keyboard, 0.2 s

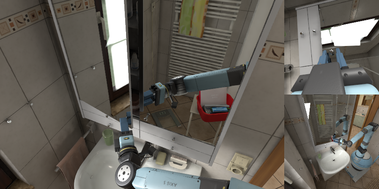R -76 621 529, -18 0 98, 0 -100 0, 30. Camera 1953, 0 66 75, 100 1 0

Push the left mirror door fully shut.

> d14 w23
